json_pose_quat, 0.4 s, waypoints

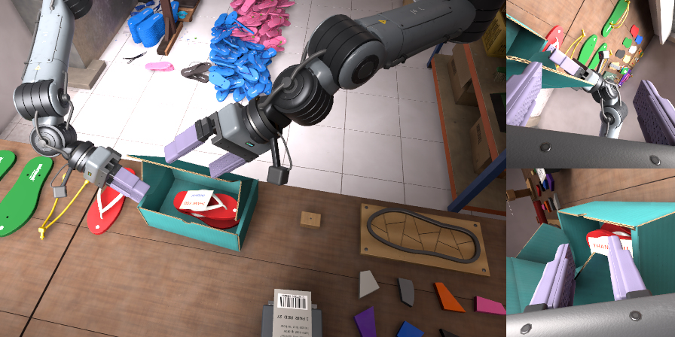R 660 -70 146, 6 87 -50, 2 -50 -87, 35. L 661 98 343, 36 -71 -60, 41 -46 79, 94. Base. Camera 940 298 804, -53 -19 -83, -33 94 0
{"right": {"position": [0.660, -0.070, 0.146], "rotation": [0.501, -0.865, 0.006, -0.033], "gripper": 0.035}, "left": {"position": [0.661, 0.098, 0.343], "rotation": [0.441, 0.851, 0.276, 0.067], "gripper": 0.094}, "base": [0.000, 0.000, 0.000]}

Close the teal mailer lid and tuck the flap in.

{"right": {"position": [0.672, -0.104, 0.161], "rotation": [0.499, -0.865, 0.023, -0.041], "gripper": 0.038}, "left": {"position": [0.674, 0.100, 0.329], "rotation": [0.442, 0.846, 0.293, 0.058]}}
